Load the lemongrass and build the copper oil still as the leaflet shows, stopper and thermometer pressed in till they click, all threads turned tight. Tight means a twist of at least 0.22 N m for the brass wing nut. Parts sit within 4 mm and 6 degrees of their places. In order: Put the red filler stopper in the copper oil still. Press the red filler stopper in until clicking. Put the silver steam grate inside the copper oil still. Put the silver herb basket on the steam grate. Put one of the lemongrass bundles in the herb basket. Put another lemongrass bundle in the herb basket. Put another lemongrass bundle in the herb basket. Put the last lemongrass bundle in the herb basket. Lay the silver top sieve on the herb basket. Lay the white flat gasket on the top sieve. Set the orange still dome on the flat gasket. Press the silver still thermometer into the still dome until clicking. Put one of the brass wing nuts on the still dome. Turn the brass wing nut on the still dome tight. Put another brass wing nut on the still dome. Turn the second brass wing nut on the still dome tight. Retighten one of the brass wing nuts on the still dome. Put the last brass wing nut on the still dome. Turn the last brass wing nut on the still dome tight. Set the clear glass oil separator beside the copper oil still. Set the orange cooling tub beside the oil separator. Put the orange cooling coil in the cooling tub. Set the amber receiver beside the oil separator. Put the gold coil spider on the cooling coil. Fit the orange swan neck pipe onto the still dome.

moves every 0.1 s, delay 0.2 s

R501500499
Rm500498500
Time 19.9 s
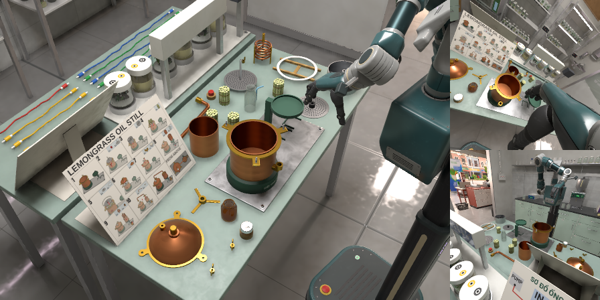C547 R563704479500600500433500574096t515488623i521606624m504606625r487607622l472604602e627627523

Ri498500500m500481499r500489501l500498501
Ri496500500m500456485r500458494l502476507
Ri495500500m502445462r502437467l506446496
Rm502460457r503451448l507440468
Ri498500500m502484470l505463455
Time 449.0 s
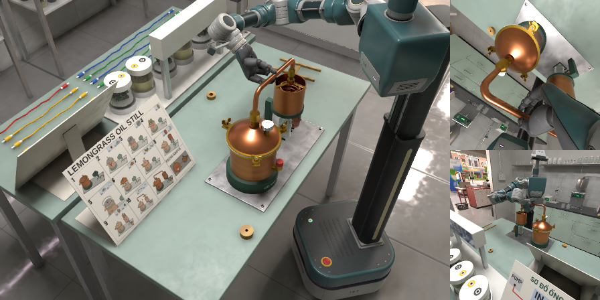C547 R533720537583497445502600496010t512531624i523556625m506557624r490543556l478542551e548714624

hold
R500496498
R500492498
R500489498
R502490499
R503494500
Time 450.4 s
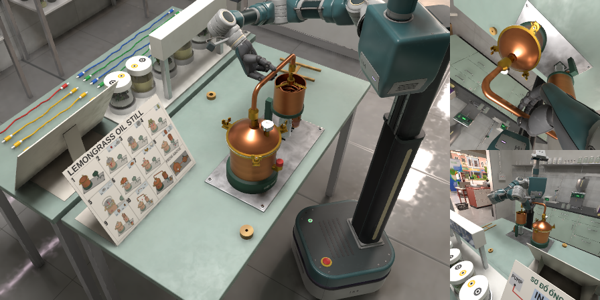C547 R532716537583497444501600496010t515532624i525557626m506558624r490543556l478542551e547713624

R502499499497500501500
R501495499498500501500
R502493499
R502495499
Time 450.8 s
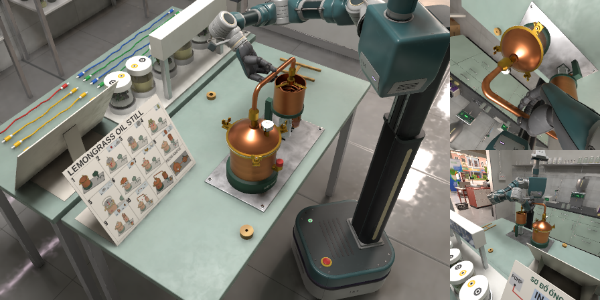C547 R533717537583495445499600490010t515532624i525557626m506558624r490543556l478542551e549714625

hold
hold
hold
hold
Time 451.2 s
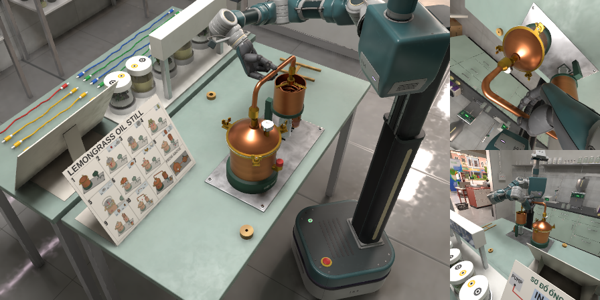C547 R533716537583495445499599490010t515532624i525557626m506558624r490543556l478542551e548714625

hold
hold
R501499499503499498500
R501499499506498496500
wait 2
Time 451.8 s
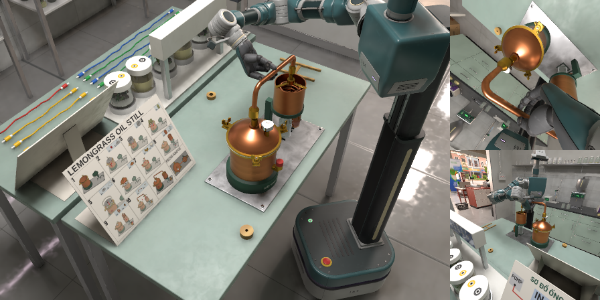C547 R533716537583495445501600492010t515532624i525557626m506558624r490543556l478542551e548713625

hold
hold
hold
hold
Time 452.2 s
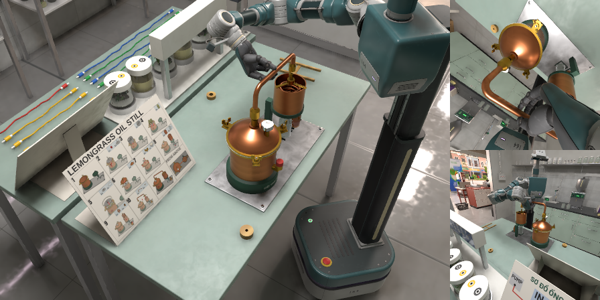C547 R533716537584495446503600495010t515532624i525557626m506558624r490543556l478542551e547713624

hold
R502503499
R502507499
R501508499
R501507499
R502507499
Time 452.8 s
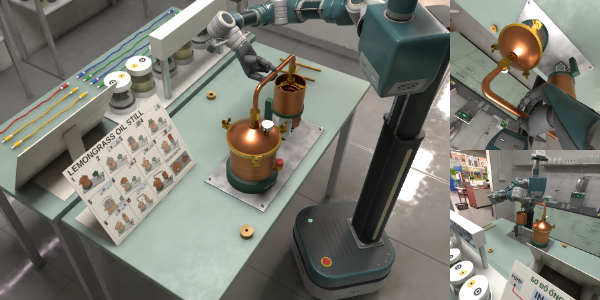C547 R533718537584495446503600495010t515532624i525557626m506558624r490543556l478542551e547714624

R502507499
Ri495485493
hold
hold
